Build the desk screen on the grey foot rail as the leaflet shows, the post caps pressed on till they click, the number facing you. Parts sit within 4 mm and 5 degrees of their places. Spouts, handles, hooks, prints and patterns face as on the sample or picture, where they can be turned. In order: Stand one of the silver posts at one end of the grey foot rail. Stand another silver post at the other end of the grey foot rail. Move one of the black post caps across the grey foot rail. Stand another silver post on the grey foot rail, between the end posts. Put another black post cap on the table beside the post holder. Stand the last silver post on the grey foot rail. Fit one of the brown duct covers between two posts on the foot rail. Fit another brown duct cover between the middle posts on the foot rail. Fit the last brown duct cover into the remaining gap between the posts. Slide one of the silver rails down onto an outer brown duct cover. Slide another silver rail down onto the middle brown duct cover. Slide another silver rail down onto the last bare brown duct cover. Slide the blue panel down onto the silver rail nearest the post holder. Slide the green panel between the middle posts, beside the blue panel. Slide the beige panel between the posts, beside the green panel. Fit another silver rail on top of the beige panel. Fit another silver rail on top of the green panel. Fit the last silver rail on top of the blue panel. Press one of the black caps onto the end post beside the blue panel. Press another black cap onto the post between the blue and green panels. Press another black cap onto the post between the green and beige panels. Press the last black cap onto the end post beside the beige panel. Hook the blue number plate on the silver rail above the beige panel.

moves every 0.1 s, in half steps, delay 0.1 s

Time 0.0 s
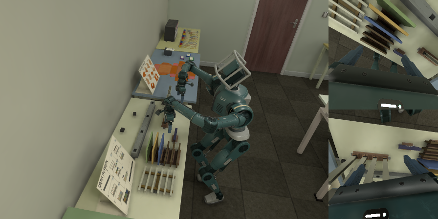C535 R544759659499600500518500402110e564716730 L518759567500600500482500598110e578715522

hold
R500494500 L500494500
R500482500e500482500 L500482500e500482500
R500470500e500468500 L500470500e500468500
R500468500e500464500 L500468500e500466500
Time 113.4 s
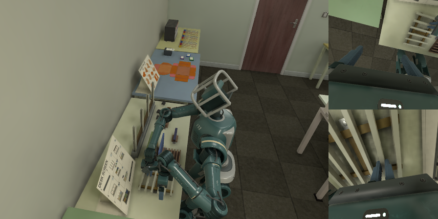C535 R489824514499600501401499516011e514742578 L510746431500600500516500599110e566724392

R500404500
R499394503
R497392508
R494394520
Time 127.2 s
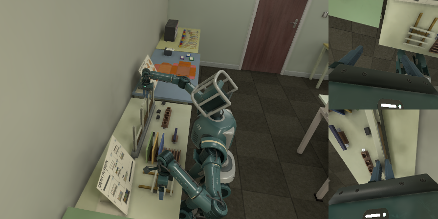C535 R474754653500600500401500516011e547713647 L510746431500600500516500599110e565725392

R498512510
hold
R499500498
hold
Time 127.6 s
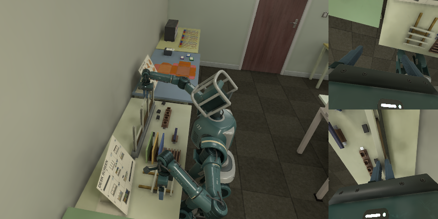C535 R473756655500600501401500516011e547714647 L510746431500600500516500599110e565725392

hold
R499502498
R499506498
R499510498
R500512500
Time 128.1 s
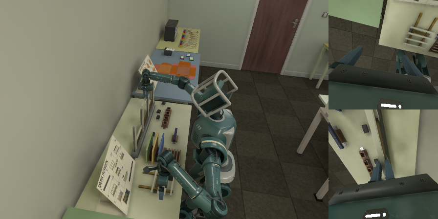C535 R473757654500600501401499516011e547714647 L510746431500600500516500599110e565725392

R500512500
R500512500
R500510500
R500508500
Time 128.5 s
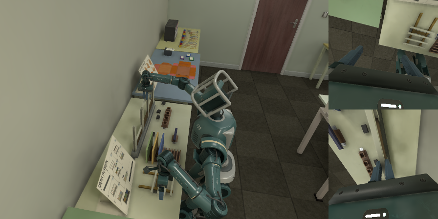C535 R473759654500600501401500516011e547715647 L510746431500600500516500599110e565725392

hold
hold
hold
R500520500
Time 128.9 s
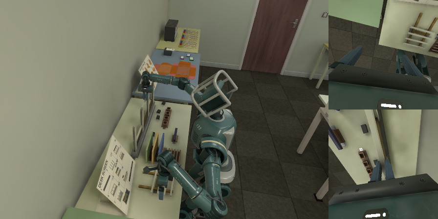C535 R473760654500600501401499516011e547715647 L510746431500600500516500599110e565725392

R500542500
R501564502
R501574502
R502582499
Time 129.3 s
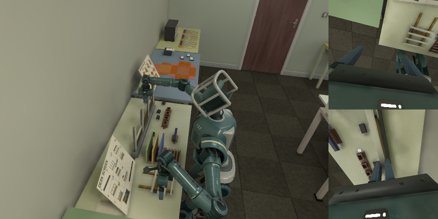C535 R473771655500600501401500516011e548719648 L510746431500600500516500599110e565725392

R502582499
R501582502
R501580502
R500574500
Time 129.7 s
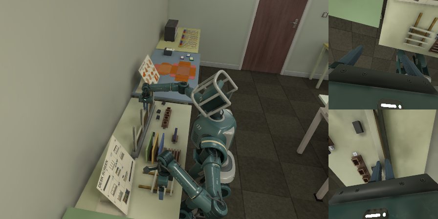C535 R473789655500600501401500516011e548726648 L510746431500600500516500599110e565725392

R500564500
R500548500e493512494
R500530500
R500514500
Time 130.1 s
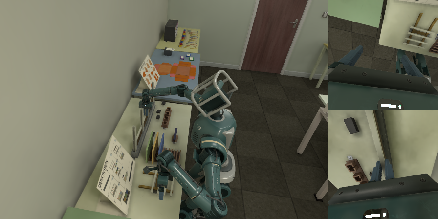C535 R473801655500600501401500516011e547731647 L510746431500600500516500599110e565725392

hold
hold
hold
R500502500500500500514
hold
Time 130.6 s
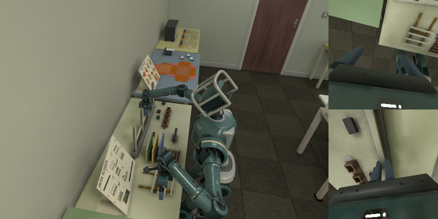C535 R473802655499600501401499516011e546731647 L510746431500600500516500599110e565725392

hold
hold
hold
hold
R500478500
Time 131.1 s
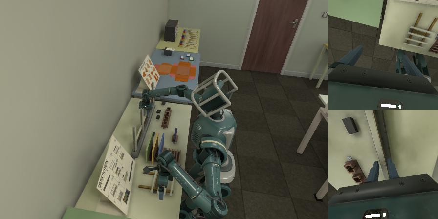C535 R473803655499600501401499516025e546731647 L510746431500600500516500599110e565725392

R501454497
R507428488
R514414473500500500507
R525420450
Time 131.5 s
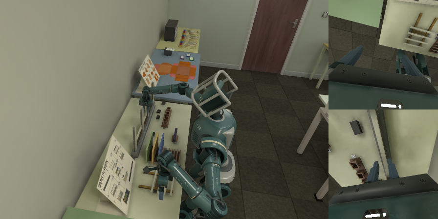C535 R474791653499600501401499516025e548728648 L510746431500600500516500599110e565725392

R535436430
R543454418
R547468409
R548480406
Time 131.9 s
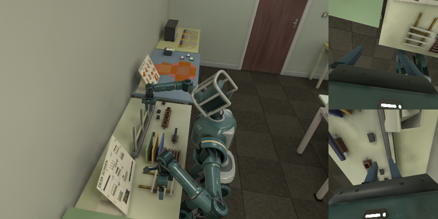C535 R482778637499600501401499516032e555722652 L510746431500600500516500599110e565725392

R548488404
R549496403
R551500403e500492500
R551502403
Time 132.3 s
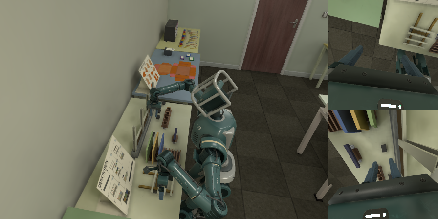C535 R493776617499600501401499516032e558721654 L510746431500600500516500599110e565725392

R549502402
R547504403
R546506401497500499500
R541510401
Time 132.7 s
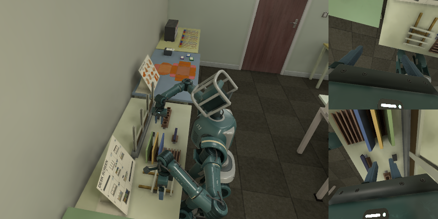C535 R503776595499600501401499516032e554720652 L510746431500600500516500599110e566724392

R537514401e443498465
R532520400e433502452
R528526400e430508445
R524532400e427516435
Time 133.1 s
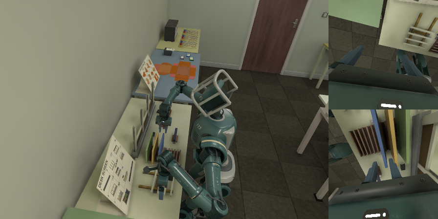C535 R511780573499600500401499516032e542721644 L510746431500600500516500599110e566724392

R520538402e428520428
R515540402e434520421
R514542403
R512542404
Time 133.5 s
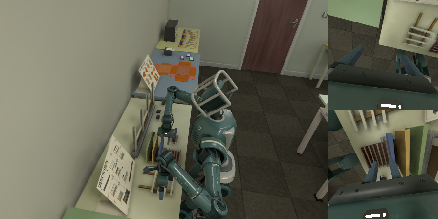C535 R515788552499600500401499516032e526724628 L510746431500600500516500599110e565725392

R511544402
R512546404
R513550405
R513556410
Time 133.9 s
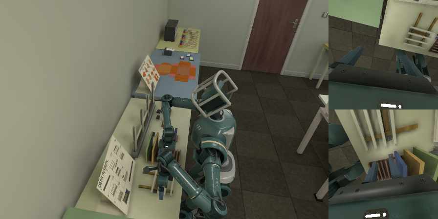C535 R517798531499600500401499516032e516732607 L510746431500600500516500599110e565725392

R510560413
R510568422
R509574434
R505574460
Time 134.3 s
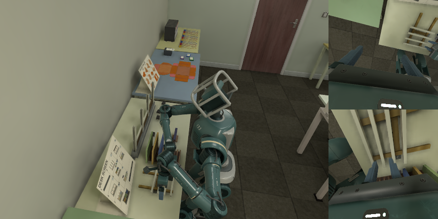C535 R520813513499600500401499516032e514741587 L510746431500600500516500599110e565725392

R501568484
R498552496
R500534500
R500518500
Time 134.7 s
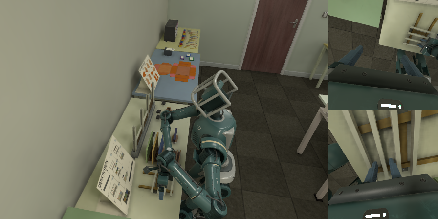C535 R520826509499600500401499516032e516749580 L510746431500600500516500599110e565725392

R500506500
hold
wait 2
R500500500500500500468
hold
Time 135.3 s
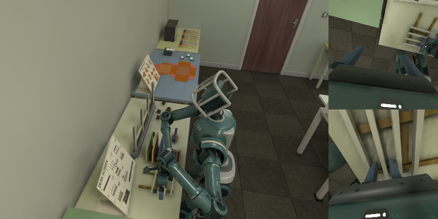C535 R520827509499600500401499516032e516750580 L510746431500600500516500599110e565725392

hold
hold
hold
hold
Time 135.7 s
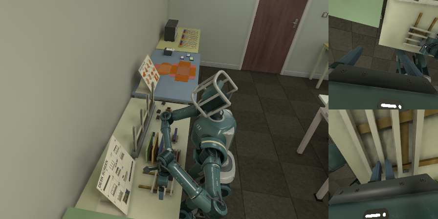C535 R520827509499600500401499516011e516750580 L510746431500600500516500599110e565725392

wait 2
R499478503
R498452505
R495428518
R491416533
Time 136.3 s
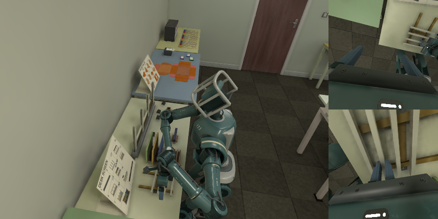C535 R520822509499600500401499516011e515748581 L510746431500600500516500599110e565725392

R484414550
R480420565
R478428575
R475436583
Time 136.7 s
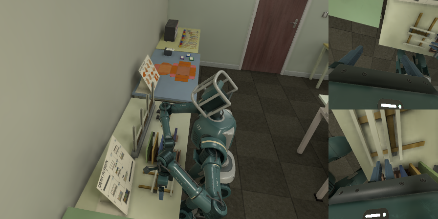C535 R517804519499600500401499516011e514737593 L510746431500600500516500599110e565725392

R473446588
R472452591
R471456593
R472458595
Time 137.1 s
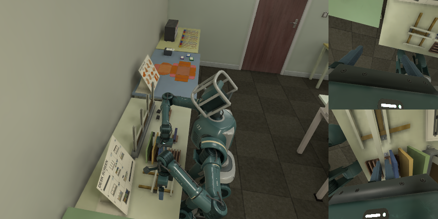C535 R511791538499600500401499516011e518729613 L510746431500600500516500599110e565725392

R472460595
R472462595e550474573
R470462596e554472567 Le506490499
R470462596
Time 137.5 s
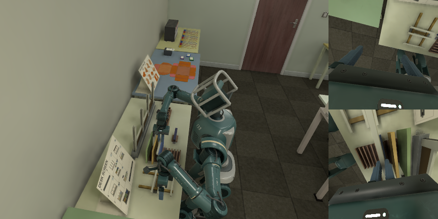C535 R505782559499600500401499516011e529723631 L510746431500600500516500599110e566724392

R470462596
R470458596
R472460595
R472462595
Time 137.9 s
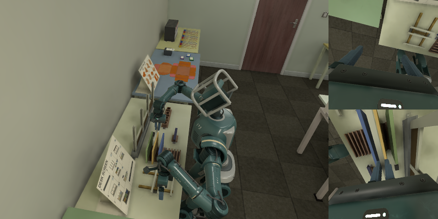C535 R499774580499600500401499516011e541719643 L510746431500600500516500599110e566724392

R470460596
R470460596
R470460596
R470460596
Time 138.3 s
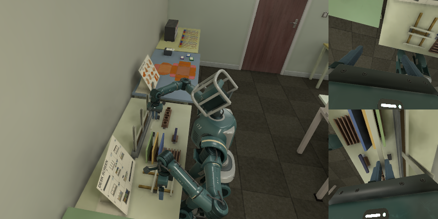C535 R493765601499600500401499516011e550717649 L510746431500600500516500599110e566724392

R472460595
R471462593
R470462596
R470462596
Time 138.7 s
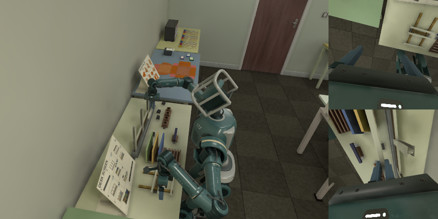C535 R487756622499600499401500516011e555716652 L510746431500600500516500599110e566724392

R470464596e489480492
R470468596
R471474598
R470484596
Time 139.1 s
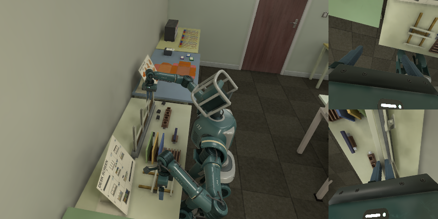C535 R481749644500600499401500516011e553712650 L510746431500600500516500599110e566725392

R474502581
R479518563
R487526537
R494526516
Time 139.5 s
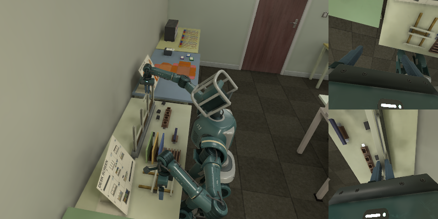C535 R476748661500600499401500516011e547711646 L510746431500600500516500599110e566724392

R497518504
hold
hold
hold
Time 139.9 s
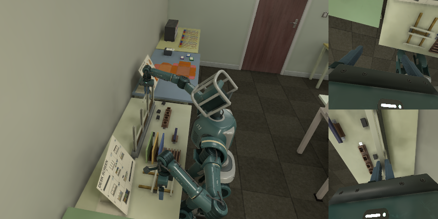C535 R475752663499600500401499516011e546713646 L510746431500600500516500599110e566724392

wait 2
B500497500
B500492500
B500485500
B500480500
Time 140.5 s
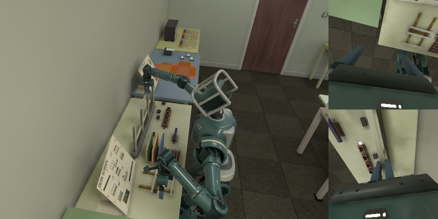C535 R475752665499600500401499516011e546713647 L511746433500600500516500599110e566724393

B500475500
B500471500
B500468500
B500466500
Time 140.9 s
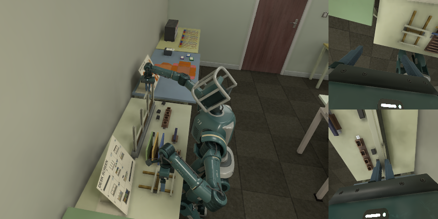C535 R477752677499600500401499516011e548713658 L512746444500600500516500599110e567724404

B500465500
B500465499
B500466499
B500467500
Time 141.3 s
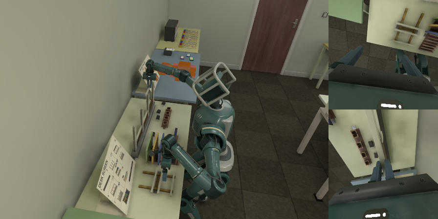C535 R479752692499600500401499516011e551713673 L515746460500600500516500599110e570724419

B500470500
B500474500
B500479500
B500484500
